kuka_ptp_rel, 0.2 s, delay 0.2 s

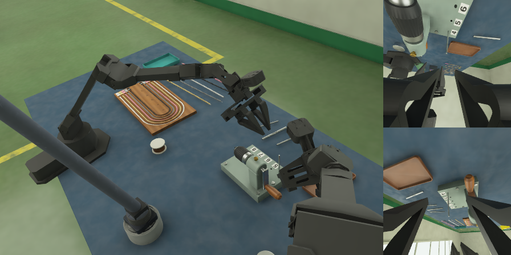R joints 25 -18 138 35 37 -62, 318 -273 937, 27 50 -82, -89 46 -1, 60. L joints 55 44 46 34 53 -46, 367 -138 995, -2 -76 -65, 100 -1 -2, 24. Camera -186 -553 1581, 47 62 -62, 70 -69 -16

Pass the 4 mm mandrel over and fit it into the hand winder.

END
